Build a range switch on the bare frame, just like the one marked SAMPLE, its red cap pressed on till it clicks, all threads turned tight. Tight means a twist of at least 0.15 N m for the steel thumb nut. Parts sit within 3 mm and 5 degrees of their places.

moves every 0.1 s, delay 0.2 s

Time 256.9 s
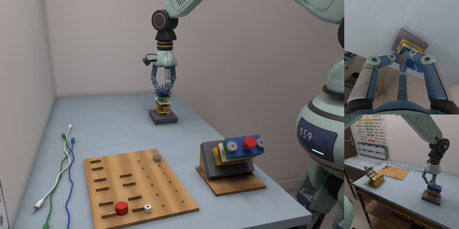C518 R493568531499600500474499597014t500486645i515503646m489511646e557458493

R500499500500504500500t501518489i468499482m518475482
R501499500500510500500
R501499500500510500500
R501499501500506500500t501518490i468501482m518474482
hold
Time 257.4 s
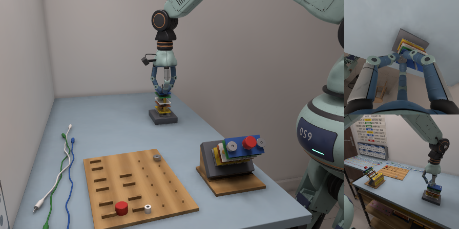C518 R493568531499600501483499599014t500486645i515504646m488511646e556459493

hold
R501499500500503500500t501518490i468502482m517473482
R501499500500506500500
hold
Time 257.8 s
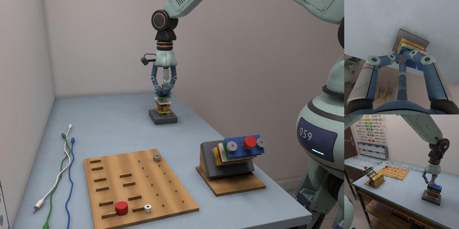C518 R493568531499600501486499599014t500486645i514504646m487510646e556459493

hold
Rt501514493i475498487m517481486
Rt500505498i492499497m506493497
Rt500499500i501501500m499500500
Rt500497500i502502500m497501500
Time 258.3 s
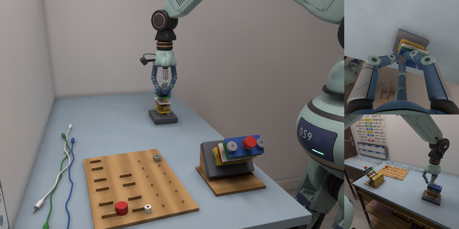C518 R493568531499600501489499599015t500486646i514505646m487510646e556459493

Rt500496500i502503500m495501500
hold
Rm499501500
Ri500502499
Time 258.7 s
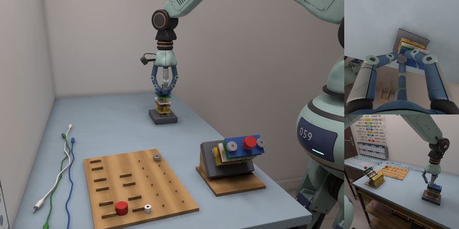C518 R493568531499600501490499599022t500482646i518506646m484511646e557458493

hold
hold
R500489500
R500479496i500499500
R499482480t500499500i501501501m499499500
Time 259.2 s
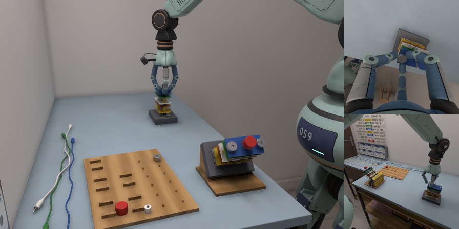C518 R493567531499600501490499600024t500481646i518508646m483512646e557458493

R498493463t500498500i501502501
R498504450500500499500m498499500
R498513444t500498500
R497517441i500501500
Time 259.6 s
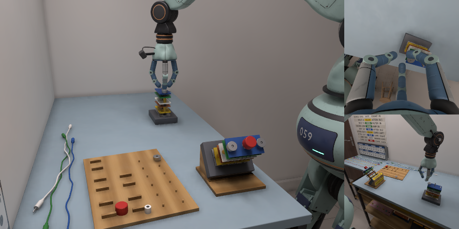C518 R493562517499600501490499600026t500479646i519510646m482511646e558452485

R497517441
R498517441
R498517441
R497516443
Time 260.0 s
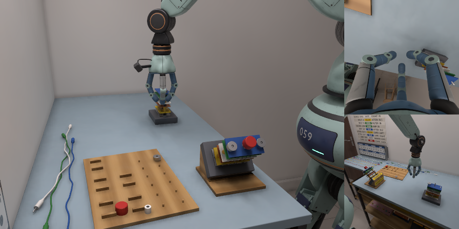C518 R491570490500600501490499600027t500478646i519510646m481511646e555451473

R497517441499501500500
R498517440
R498517443499500500500
R497517450
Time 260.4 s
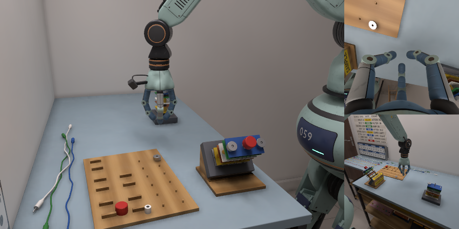C518 R490577464500600501491499600027t500478646i519510646m481511646e552453460

R498518458
R499519474
R500519487
R499511496
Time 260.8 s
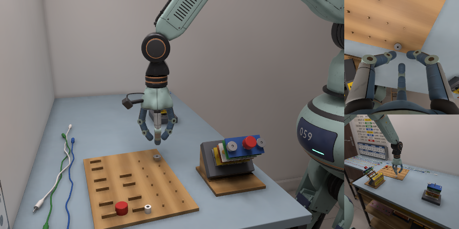C518 R490584447500600501491499600027t500478646i519510646m481511646e549457452

hold
R500500501
hold
R500500500
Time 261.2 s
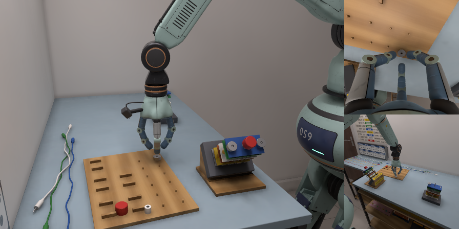C518 R489588445500600500491500600027t500478646i519510646m481511646e547461450

hold
R500504500
R500511500
R500516499
R501516499
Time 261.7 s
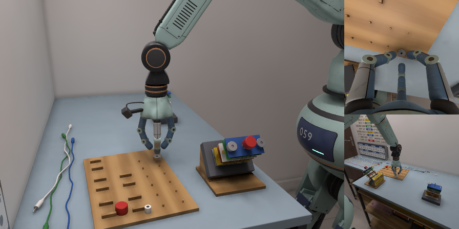C518 R490589445500600500491500600027t500478646i519510646m481511646e547461450

R501512499
R500506500
hold
Ri501501500
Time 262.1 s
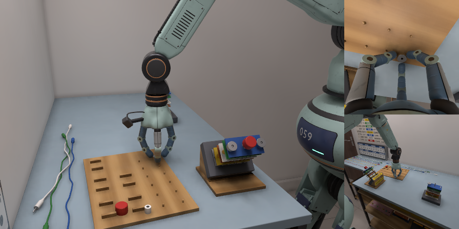C518 R490596445500600500491500600027t500478646i519510646m481511646e544466449

hold
Rt500504500i496498500m503498500
Ri496498500
Rm503498500
Rt500504500i496498500m503498500
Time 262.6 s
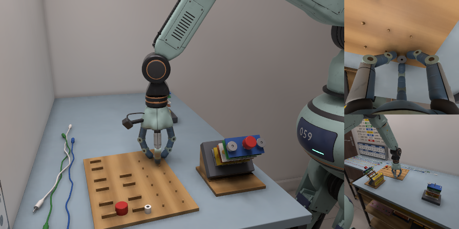C518 R490596445500600500491500600025t500480646i518510646m482510646e544466449

Ri496498500m503498500
Rt500499500i500499500m504498500
Rt500501499i497498498m502499499
Rt500505498i493496496m506497497
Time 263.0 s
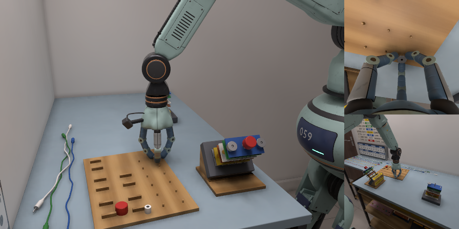C518 R490596445499600500491500600019t500483647i515509647m485509647e544465449

Rt500507497i491495495m507496496
Ri492496496
hold
hold
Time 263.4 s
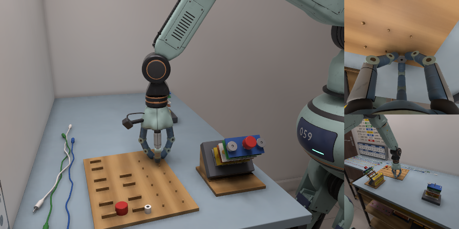C518 R490596445500600500491500600017t500483646i514508646m486508646e544466449

R500496500
R500490500
R500483502
R500478508500501500500
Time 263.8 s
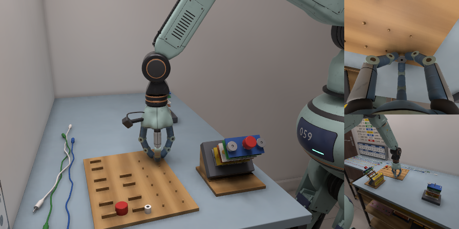C518 R490594445499600500491500600017t500484646i514509646m486508646e545464449

R500478525500503500500
R500481542500505500500
R500482554500506500500
R500481558500507500500
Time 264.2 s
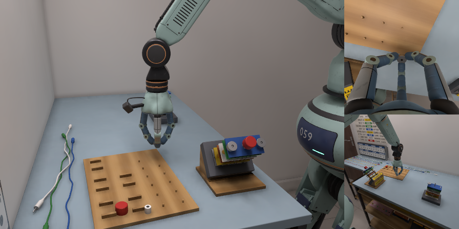C518 R490586453499600500494500600017t500484646i514509646m486508646e548459452

R500481559500507500500
R499481560500507500500
R499481561500507500500
R500481561500507500500
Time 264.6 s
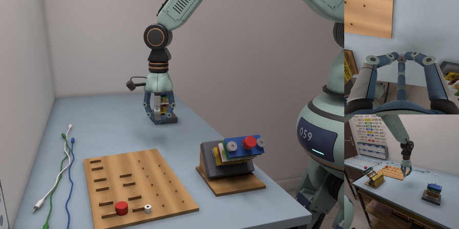C518 R489577478499600499504501600017t500484646i514509646m486508646e551455466

R500480561500507501500t500505498i493494497
R500481559500507501500
R499481559500507500500
R499482559500507500500
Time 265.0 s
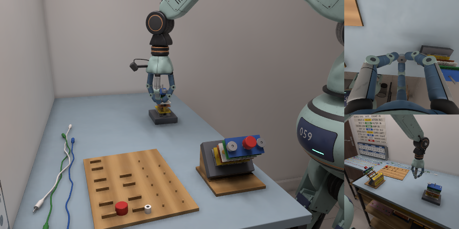C518 R489569505498600499515502599017t500484646i514508646m486508646e555453479

R499481561500507500500
R500482559500507500500
R500486555501507501500
R500494545501505501500
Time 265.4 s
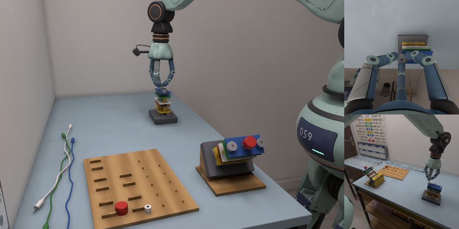C518 R489560531498600498526503597017t500483646i514508647m486508646e557457492

R500507528500503500500
R499516512
R499513503
hold
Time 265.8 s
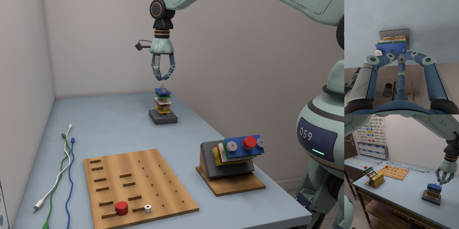C518 R489560548497600498532503595017t500483646i514508647m486508646e557465502

hold
hold
R500502499502500501500
R500505499503500503500
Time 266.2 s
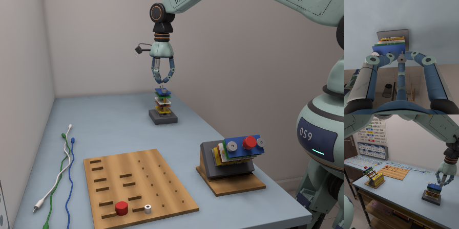C518 R489562548497600498532503595017t500483646i514508647m486508646e556467503

R500506499503500503500
R500507500503500502500i492496496
R500510500
R500510500
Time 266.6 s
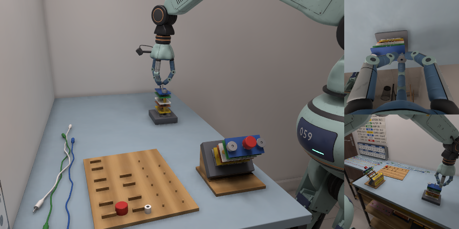C518 R489564548494600502532500595017t500483646i514508647m486508646e557465502

R500507500
R501503500
hold
hold
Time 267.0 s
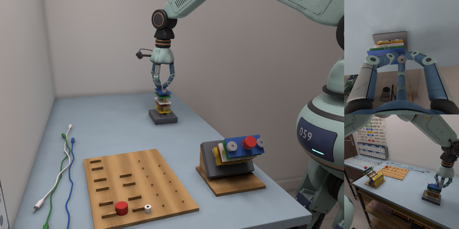C518 R488567548493600503532499595016t500484646i515508647m487508646e556466502

Rt500504498i493496497m504498498
Rt500501499i498499499m501499499
Rt500499500i501501500m499501500
Rt500497500i503502500m497502500
Rt500497500
hold
R499499500
R499495500499500498500m498501501
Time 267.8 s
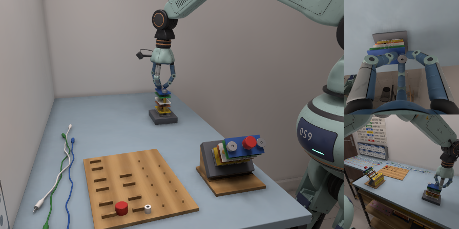C518 R489568548493600503532499595022t500481646i518510647m485509645e556466502

R499492500499500496500t500499501
R499490500499500496500m498501501
R500490500499500496500
R500494500
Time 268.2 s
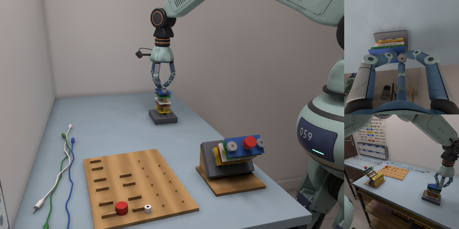C518 R488565548497600502532499595025t500479646i518510647m483510646e555467502

hold
hold
Rt500505500i495498500m504498500
hold
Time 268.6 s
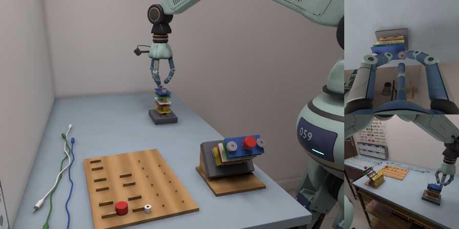C518 R488563548499600501532499595026t500479647i518510647m482510646e555468502

Rt500505500i495498500m504498500
Rt500505500i495497500m504498500
Rt500504500m504498500
Rt500502499i497498498m502498499
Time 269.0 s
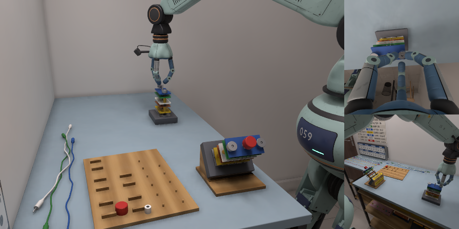C518 R488563548499600501532499595016t500484647i514508647m486508646e555468502

Rt500506497i492495495m508495496
Rt500502499i497498499m502499499
R500501500t500504499i495497498m505497498
R500504500t500506497i493496496m507496496
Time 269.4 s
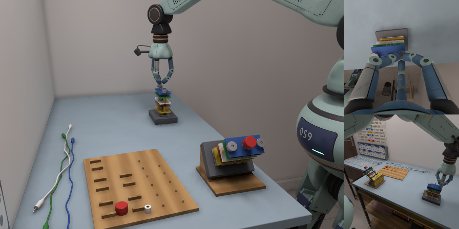C518 R488563548499600501532499595002t500490645i507504644m492505644e555468502

R500507500499504500500i492495495m508496496
R500505500499523500500t500497502i504503503m497502503
R500502500500542500500
R499502500500550500500
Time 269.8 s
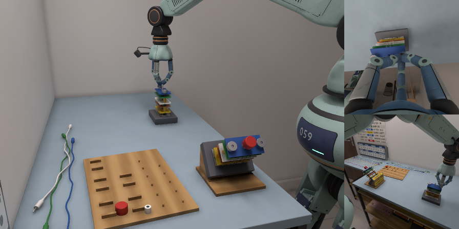C518 R488565548500600501539500592000t500492644i506503644m493504644e555469502

R499503500500553500500t500496502
R500503501500553500500t500496502i504502502m496501502
R500503501500553500500t500495502i504503502m496502502
R500503501500553500500t500495502i504503502m495502502
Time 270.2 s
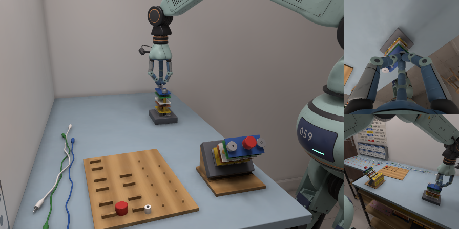C518 R488564548499600501591500541002t500490646i508504646m492505645e555469502

R500503501500549500500i504503502
R500501500499531500500t500499501i504504502m495502502
R500498499500507500500t500502499i504504502
R500498500500479500500i504504502
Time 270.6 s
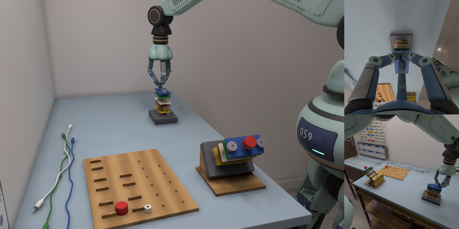C518 R488564548499600501595501467008t500486648i510505646m490506646e555469502

R500498500500457500500i501501500m501500499
R500499500500448500500i499499499m502499499
R500499500501446500500i498498499
R500500500501445500500
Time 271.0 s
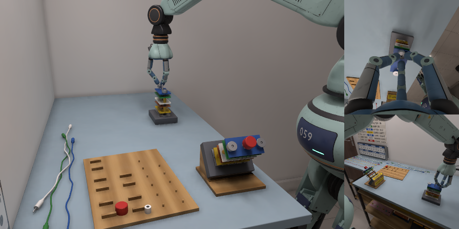C518 R488564548499600501600501509011t500488646i513508647m488507647e555468502

R500500500500446500500
R500500500500447500500
R500500500500446500500
R500500500500445500500
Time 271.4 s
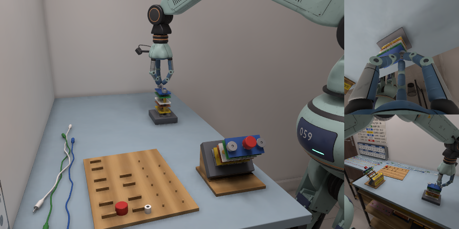C518 R488564548499600501552500586009t500488646i511506647m489506647e555468502

R500500500500445500500
R500500500501445500500
R500500500501446500500
R500500500500446500500
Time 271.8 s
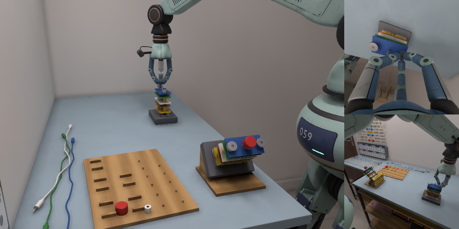C518 R488564548499600501471499596009t500488646i511506647m489506647e555468502

R500500500500446499500
R500501500500445499500
R500500500500445500500
R500500501500446500500
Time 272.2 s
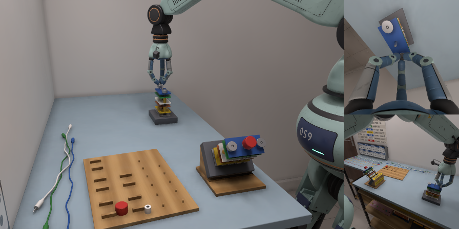C518 R488564548500600501410500543009t500488646i511506647m489506647e555468502

R500500500501445500500
R500500500501445500500
R500499500500445500500
R500500500500445500500
